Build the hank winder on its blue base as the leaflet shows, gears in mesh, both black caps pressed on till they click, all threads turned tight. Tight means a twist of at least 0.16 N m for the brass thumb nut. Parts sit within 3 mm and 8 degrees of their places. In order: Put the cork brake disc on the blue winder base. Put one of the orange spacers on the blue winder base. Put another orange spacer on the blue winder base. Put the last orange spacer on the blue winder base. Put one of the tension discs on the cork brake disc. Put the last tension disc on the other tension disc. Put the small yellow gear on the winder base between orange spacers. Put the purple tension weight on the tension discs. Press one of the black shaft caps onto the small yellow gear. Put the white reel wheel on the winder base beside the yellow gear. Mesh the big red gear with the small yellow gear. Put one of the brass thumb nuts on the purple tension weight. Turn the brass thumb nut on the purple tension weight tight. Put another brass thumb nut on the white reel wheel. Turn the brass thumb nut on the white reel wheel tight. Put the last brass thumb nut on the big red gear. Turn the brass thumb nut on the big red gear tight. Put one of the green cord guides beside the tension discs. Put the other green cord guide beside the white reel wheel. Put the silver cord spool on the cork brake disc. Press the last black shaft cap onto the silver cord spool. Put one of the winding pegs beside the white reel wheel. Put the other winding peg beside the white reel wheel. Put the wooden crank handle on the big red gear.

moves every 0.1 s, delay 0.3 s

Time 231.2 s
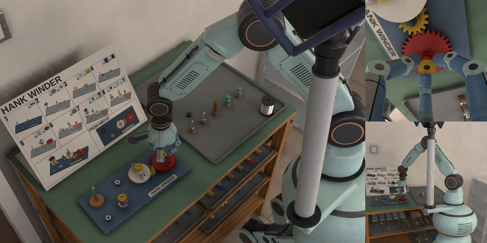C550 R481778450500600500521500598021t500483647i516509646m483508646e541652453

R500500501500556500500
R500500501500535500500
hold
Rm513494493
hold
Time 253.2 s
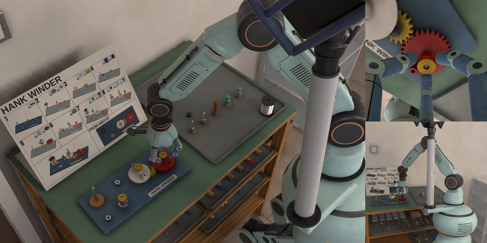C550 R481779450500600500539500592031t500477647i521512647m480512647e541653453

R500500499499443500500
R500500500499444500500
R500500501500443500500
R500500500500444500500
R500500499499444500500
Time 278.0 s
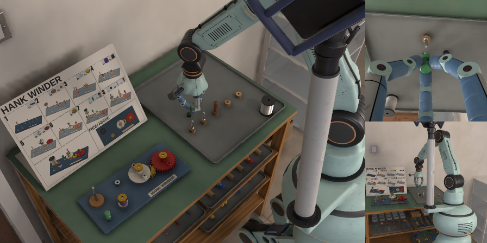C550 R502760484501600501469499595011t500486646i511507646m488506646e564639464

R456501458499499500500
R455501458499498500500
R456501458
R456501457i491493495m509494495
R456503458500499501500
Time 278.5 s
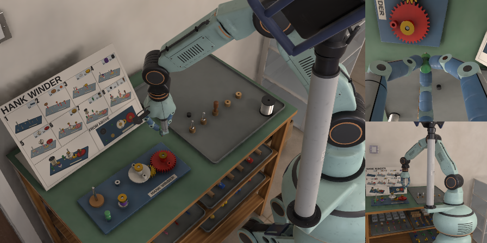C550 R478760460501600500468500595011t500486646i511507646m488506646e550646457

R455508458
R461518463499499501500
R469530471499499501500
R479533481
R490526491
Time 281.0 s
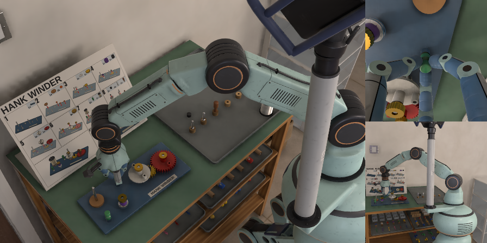C550 R447780430499600500465500594012t500485646i511506647m488506646e523675441

R500500500t500507497i492494496m507495496
hold
hold
hold
hold
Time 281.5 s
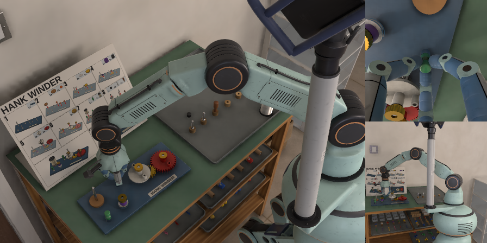C550 R447781430499600500465500594011t500485646i511506647m488506646e522676441

hold
R500500501t500505498i495496497m505497498
R500499501t500501499i499499499m501499499
R500498500t500498500i501501500m499501500
R500497500t500496500i503502500m497502500
R501490500t500494500i507504500m494503500
R503481502t500482500i518510500m484510500
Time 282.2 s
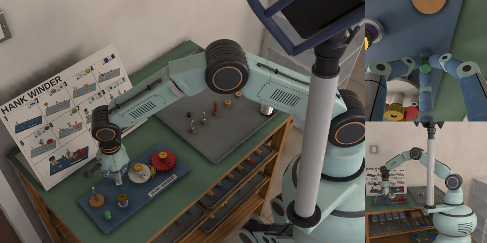C550 R446781430499600500465500594012t500485646i511506647m488506646e522676441

R512468507t500480500i520512500m481511500
R523459514i515509500
R536464523m492505500
R546475529
R551487532
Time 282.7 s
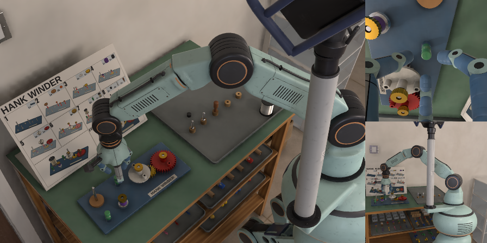C550 R449772432499600500465500594045t500468647i526515647m474514646e526669442

R552496533
R553500533
R553500533500501499500
R553500533
R553500533
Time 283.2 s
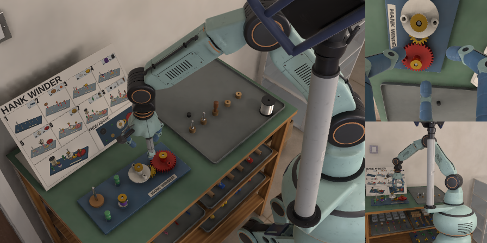C550 R472761447498600500465500594062t500461646i534519647m467519646e545649451

R554500534
R553500533
R553500533
R552500533
R553500533
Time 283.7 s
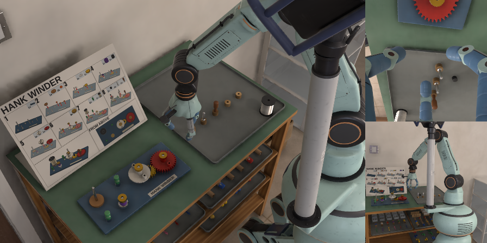C550 R501761466498600499466500594062t500461646i534519647m467519646e564638458

R553500533500501498500
R552500533
R553500534
R554500534
R553501533
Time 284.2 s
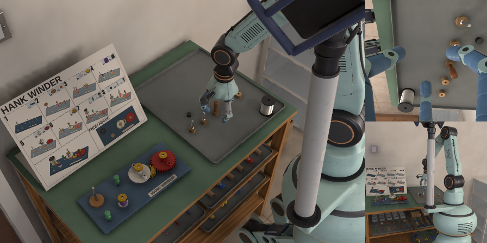C550 R529761484499600499466500594062t500461646i534519647m467519646e581632459

R551502533
R549504532501501499500
R543514527
R532524521
R518525513
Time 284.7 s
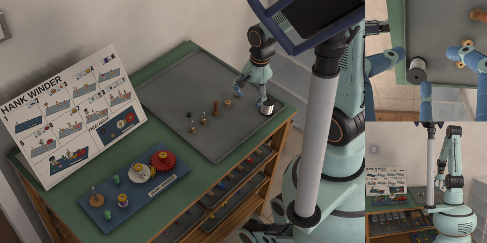C550 R557761502499600499467501594062t500461646i534519647m467519646e589630459

R507519506
R502510502
hold
R500501500
hold
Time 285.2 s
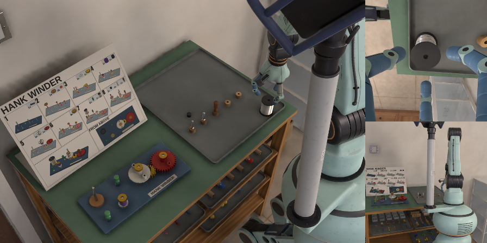C550 R572770511499600499467501595062t500461646i534519647m467519646e587633470

R500501500
R500504500
R500509500
R500516500
R500520500
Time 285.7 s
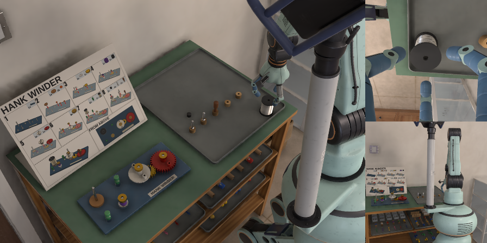C550 R572772512500600500467500595062t500461646i534519647m467519646e587633471

R500518500
R500512500
R500506500
hold
hold
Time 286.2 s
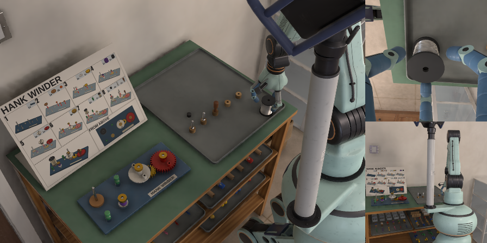C550 R572780512500600500467500595062t500461646i534519647m467519646e583637479

Rt500504501i495497500m504498501
hold
Rt500505500i495497500m504498500
Rt500506500i495497500m505497500
Rt500506500i495497500m505497500
Rt500506500i495497500m505497500
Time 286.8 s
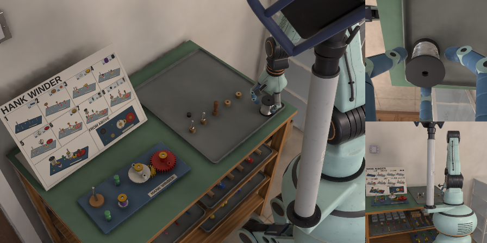C550 R572781512500600500467500595058t500463647i532518647m468518647e583638480

Rt500506500i495497500m505497500
Rt500506500i495497500m505497500
Rt500501500i495497500m505497500
Rt500503499i497498499m503498499
Rt500508497i492495496m508495496
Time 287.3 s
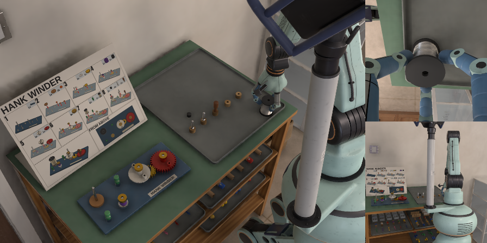C550 R572781512500600500467500595040t500472647i524514647m475514647e583638480

Rt500513495i487493493m513493493
R500499500t500513495i486492493m514492493
R500491499
R497481498
R488468492
R477458485
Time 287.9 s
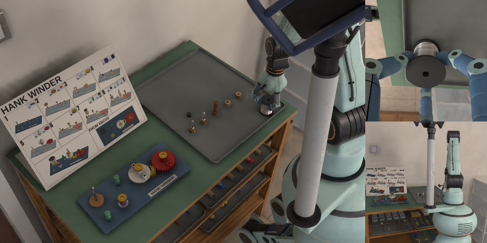C550 R572781512500600500467500595035t500474647i522513646m478513646e583638480

R464455475
R453460468500499500500
R447473465
R446486465
R446495465
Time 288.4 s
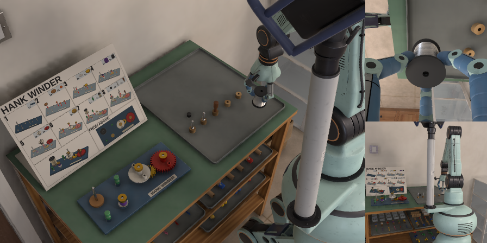C550 R560761503500600501467499594035t500474647i522513646m478513646e589630461

R444499463
R445501463
R445500463499499501500
R444500463
R445501464
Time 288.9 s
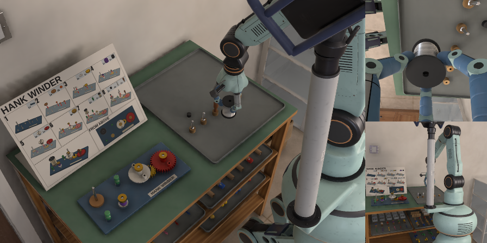C550 R531756484500600501467499594035t500474647i522513646m478513646e586630456

R444501463
R445501463
R445501463499499501500
R445501463
R445501463
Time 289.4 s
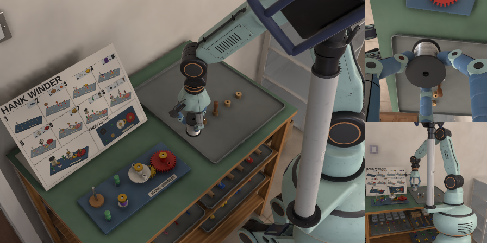C550 R505756466501600501466499594035t500474647i522513646m478513646e569635456

R444501463
R444501463
R444501462499499501500
R445501463
R446501463500499501500
